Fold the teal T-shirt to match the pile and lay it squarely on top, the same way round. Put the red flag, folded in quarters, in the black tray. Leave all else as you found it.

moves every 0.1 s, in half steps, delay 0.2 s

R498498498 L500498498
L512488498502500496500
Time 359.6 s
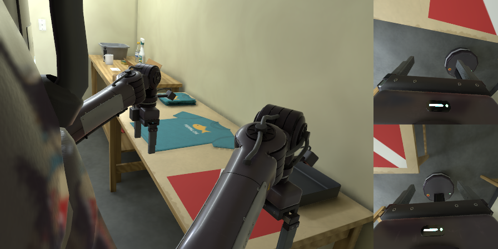C521 R540591351500600500548500412110e495558275 L474594445500600500548500412110e433561367

R500498496 L532470499504500492500
R500498496 L500498496500500500500
L480514496
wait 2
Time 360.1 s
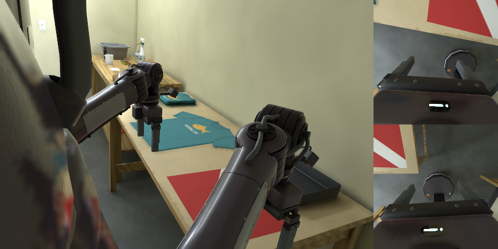C521 R540591351500600500548500412110e495558275 L475594445501600500548500412110e434561367

hold
hold
B500501500
B501504500
B503507500
B504510500
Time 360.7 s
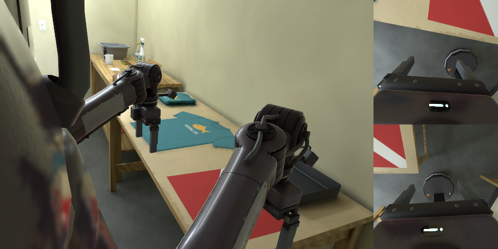C521 R540591351500600500548500412110e495558275 L475593446501600500548500412110e434561367

B505514500
R498500500 B506518500
B507521500
B508524500
B509528501
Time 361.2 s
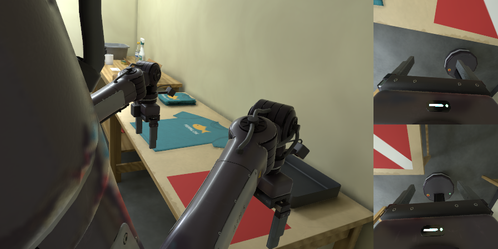C521 R538591359500600500548500412110e494558282 L474593454501600500548500412110e433561374

B510531501
B511533500
B512536500
B513539500
B514542500
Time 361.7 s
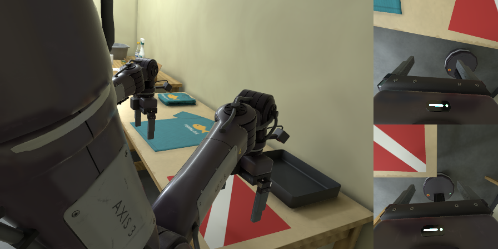C521 R535591377500600500548500412110e491558298 L470593471501600500548500412110e429561391

B514545500
B515547501
B516549501
B517551500
B518553500
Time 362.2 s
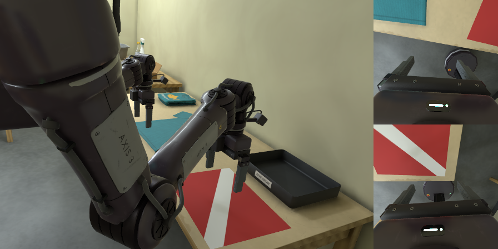C521 R530591402500600500548500413110e486558323 L465593497501600500548500413110e425561416

B518555500
B519557500
B519558501
B520559501
B520559500
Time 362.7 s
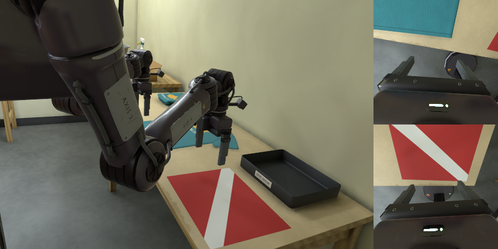C521 R523591438500600500549500413110e479558361 L458593532501600500549500413110e417561454

B520560500
B520561501
B520562501
B520562500
B521562500
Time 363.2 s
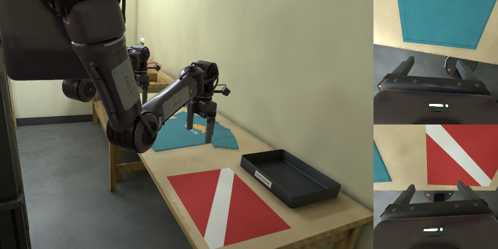C521 R517591469500600500549500413110e474558389 L452593564501600500549500413110e412561482

B521562501
B520562501
B520561500
B520560500
B519559500
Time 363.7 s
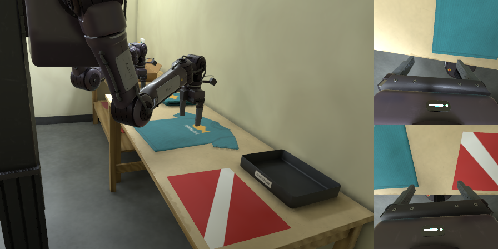C521 R510591506500600500549500413110e467558426 L445593600501600500549500413110e405561518

B519557501
B519556501
B518555500
B518553500
B517551501
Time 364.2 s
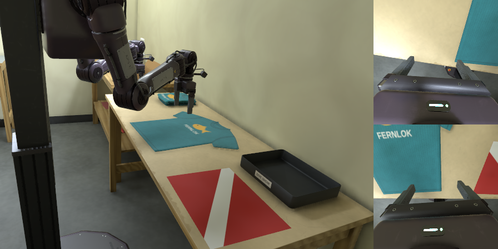C521 R503591539500600500549500413110e460558459 L438593633501600500549500413110e398561551

B516549501
B515547500
B515545500
B514542500
B513539500
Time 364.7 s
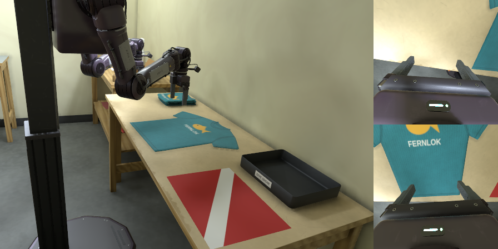C521 R497591571500600500549500413110e453558494 L432593665501600500549500413110e391561586

B512536500
B511534500
B510531500
B509527500
B508524501
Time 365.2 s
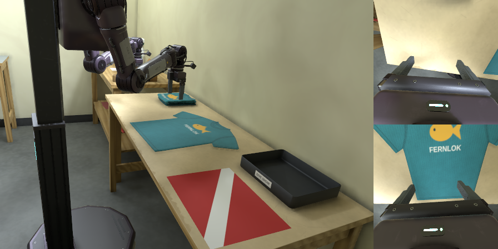C521 R493591590500600500549500413110e450558511 L428593684501600500549500413110e388561603

B507521501
B506518500
B505514500
B504511500
B502507500
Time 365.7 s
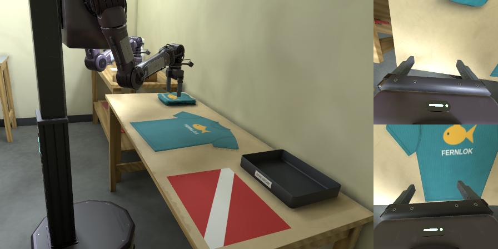C521 R491591602500600500549500413110e448558524 L425593696501600500549500413110e385561616

B501504500
hold
hold
hold
hold
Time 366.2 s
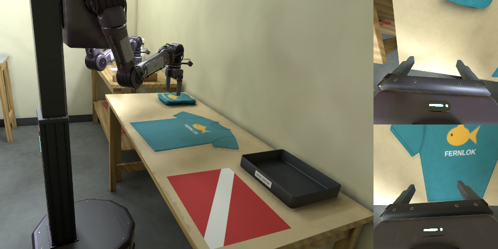C521 R490591605500600500549500413110e447558528 L425593699501600500549500413110e384561620

hold
hold
Le492498510
hold
Le488498514
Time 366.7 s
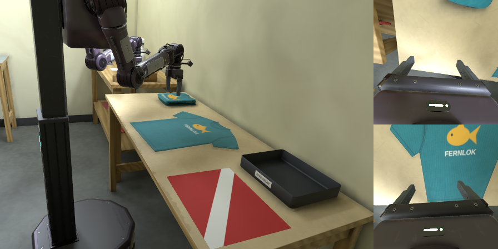C521 R490591605500600500549500413110e447558528 L425593699501600500549500413110e384561620

L502498496
L512496500504500494500e500498508
L524494506506500488500e512498498
L534492507508502486500
L542488507510502484500
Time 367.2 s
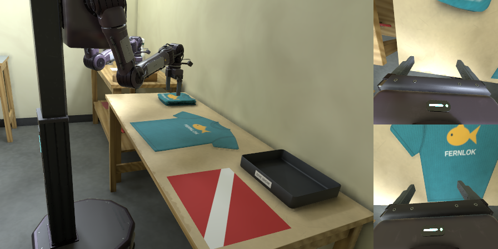C521 R490591605500600500549500413110e447558528 L427593700505600503549500413110e383561622

L548482503508500486500
L552478499506500492500
L556472493504500494500
L560466489502500494500
L564462483502500494500
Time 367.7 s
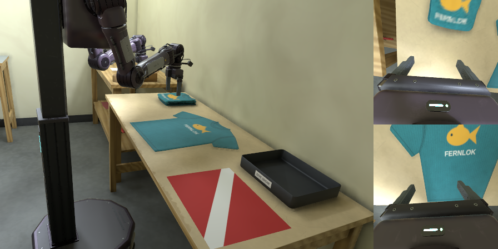C521 R490591605500600500549500413110e447558528 L440589701515598509548500413110e388560620

L564458479504500496500
L562456475504500496500
L557456473502500494500
L550460475
L542466479502500496500e518488520
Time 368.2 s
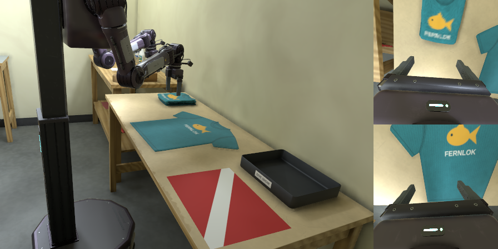C521 R490591605500600500549500413110e447558528 L459577696520597512549500413110e395557625

L524480486
L506492492
L498496496500500500500
hold
hold
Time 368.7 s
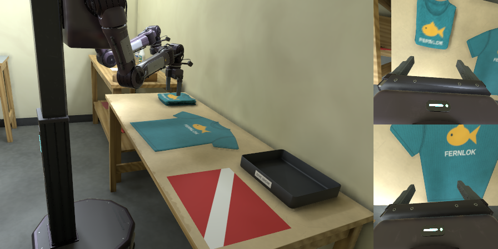C521 R490591605500600500549500413110e447558528 L465573693522597512548500412110e397556627

R500488496e502488504 L500488496e504488502
R500472496e502472504 L500472498e504472504
R500460496e502460504 L498458498e504460506
R498498496e502494504 L498498496500500500500e504494500
Re502516504 Le504516500
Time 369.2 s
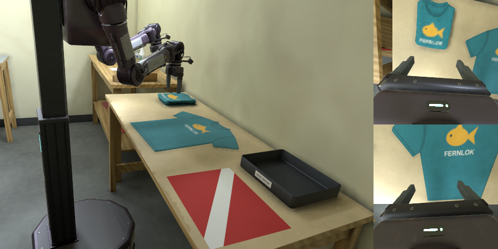C521 R490587605500600500549500413110e447555528 L465569693522597512548500412110e397553627

hold
hold
hold
R498502496500500500460 L498500496500500500460
R496512496500496500460 L496508494500496500460
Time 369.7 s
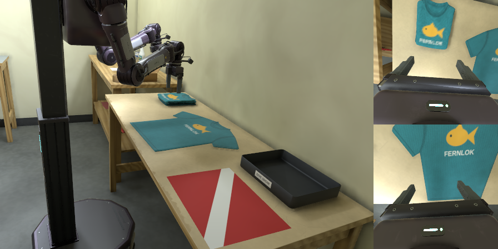C521 R490588605500600500549500413110e447555528 L465570693522597512548500412110e397553627

R494524496500492500460 L496520494498492502460
R490532494500490500500 L496530494498488502500
R486536492500488500500 L496534492498486504500
R480538490502486500460 L494536490498486504460
R476538490502486500470 L494540492498484504469
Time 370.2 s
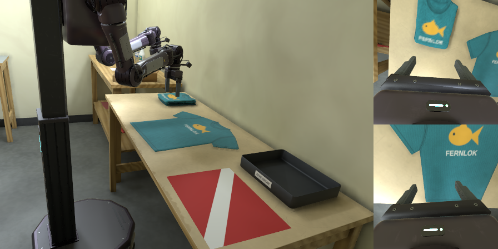C521 R488595604500600499556500417085e445556526 L465577692520597511554498416086e396554625

R470536489500484500500 L494542492496482506500
R468534487500482500500 L494540492496480506500
R462532485500480500500 L492542492496478506500
R454532483500478500500 L492542490496476506500
R446530481502476500500 L494542490496476506500
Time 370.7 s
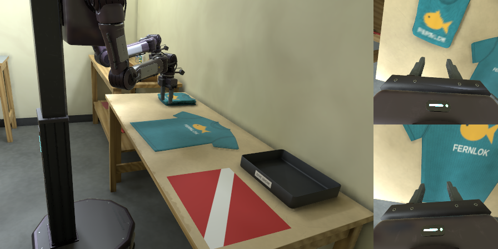C521 R481605602500600500567500426055e440558522 L463588691515598510566497425055e395555624

R440528481502476500500 L494542490494476506500
R434526479500478500500 L494540490494476506500
R428526479500478500500 L494538492496478504500
R422524477500478500500 L494538492496478504500
R418520474500478500500 L496536490494478504500
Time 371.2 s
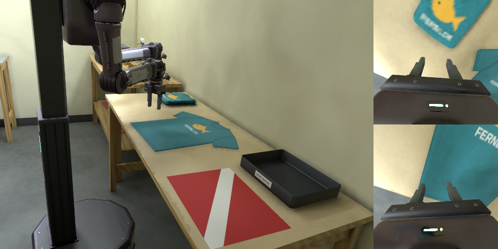C521 R465613597500600500582500443055e434561513 L462600689508599507582498443055e395555623

R418516476500480500500 L496532492494480504500
R420514477500480500500 L496528494496480504500
R422510477500482500500 L496526494496482504500
R426506479500484502500 L496522492496484504500
R434506479500486502500 L496518492496486504500
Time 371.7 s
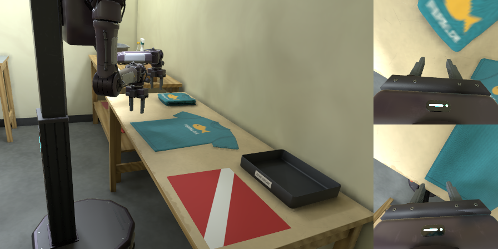C521 R443618591501600500592499461055e430561502 L461610688503600503592499460055e399554623

R444504483502488500500 L498514494498488502500
R466500489 L498508496
L498502496500498500500
hold
hold
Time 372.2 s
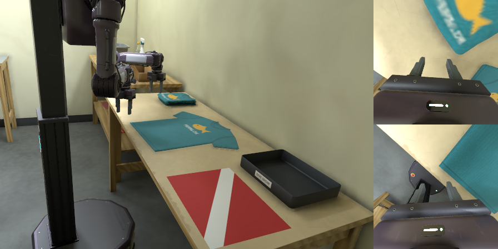C521 R429619587500600501595500470055e431561496 L460614687501600501595500470055e401553622

hold
hold
R498498496 L498496496
L498494496
hold
hold
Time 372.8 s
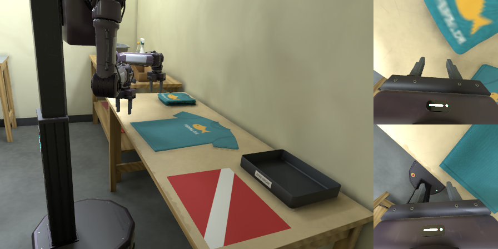C521 R429619587500600501595500470055e431561496 L460614686501600500595500470055e401554622

hold
R500494496 L498494498
R500482496e498482504 L498480498e506478504
R498468498e498466504 L500466498e508460502
R498462498e498460504 L500460496e506456502
R500466496e498466504 L498466496e504464502
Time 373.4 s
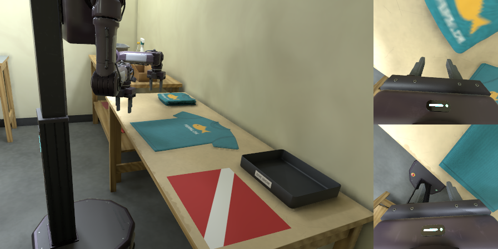C521 R429616587500600501595500470055e431559496 L460611687500600500595500470055e401552623

R500480498e498480504 L500478498e504478502
Re500494504 L500492498
hold
hold
hold
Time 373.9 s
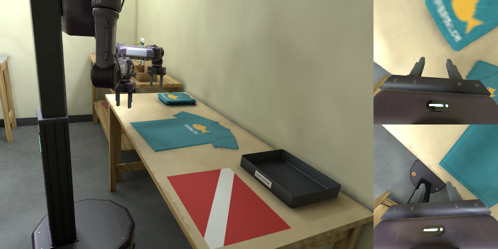C521 R429611587500600500595500470055e430552496 L460605687500600500595500470055e401545623

hold
B500501497
B501504488
B501507477
B502510466
B503514455
